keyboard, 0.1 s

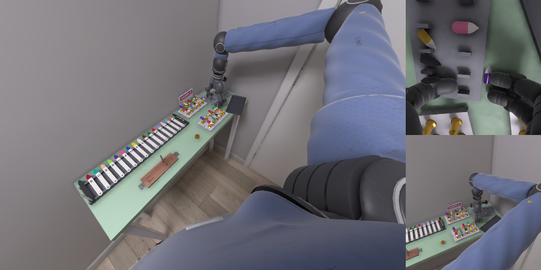R 72 565 766, -7 100 7, 60 9 -79, 46, tips 0 -35 159, 15 33 160, -15 33 160. Base. Camera 570, 0 77 64, 100 0 0

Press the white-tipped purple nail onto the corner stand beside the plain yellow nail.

> r1 w1
